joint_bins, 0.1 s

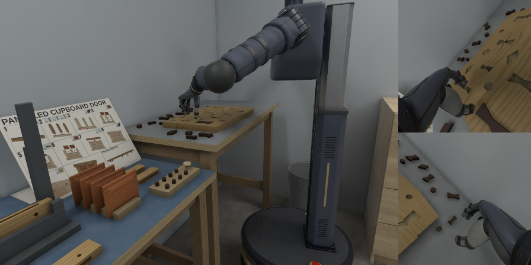R joints 84 88 -95 121 59 -51 45, 470 -385 973, 0 0 -100, 100 0 0, 50, tips 15 14 124, 23 80 125, 6 79 125, -10 40 66, -21 39 60. L joints 53 49 -75 121 34 -55 43, 483 94 902, 11 -7 -99, -82 56 -12, 54, tips 15 -12 124, 23 -81 125, 6 -82 125, -10 -40 66, -22 -39 60. Torso joints 725. Base. Camera 92 1173 1133, 30 -91 -27, -95 -30 -5

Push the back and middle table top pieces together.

128 128 128 128 128 128 128 133 128 128 128 128 128 128 128 128 128 128 128 128 128 128 128 138 127 120 116 158 146 90 125 128 126 128 128 129 128 128 129 128 128 128 127 128 128 127 128 128 128 128
